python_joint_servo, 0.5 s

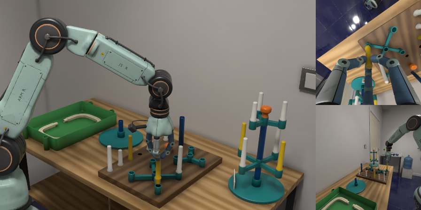R joints 66 15 102 13 59 -78, 194 -418 176, 4 1 -100, 100 9 4, 8, tips 0 -12 145, 12 7 146, -10 6 146. Torso joints 214. Base. Camera -902 -734 821, 89 26 -38, 29 -96 2
arm.servo_j([1.157, 0.266, 1.782, 0.233, 1.031, -1.365])
arm.gripper.move(0.008)
arm.move_thumb(0.000, -0.012, 0.145)
arm.move_index(0.012, 0.007, 0.146)
arm.move_middle(-0.010, 0.006, 0.146)
torso.move(0.214)
base.move(0.000, 0.000, 0.000)

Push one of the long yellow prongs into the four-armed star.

arm.servo_j([1.166, 0.271, 1.791, 0.255, 1.019, -1.388])
arm.gripper.move(0.020)
arm.move_thumb(0.000, 0.011, 0.131)
arm.move_index(-0.018, -0.010, 0.121)
arm.move_middle(0.020, -0.010, 0.121)
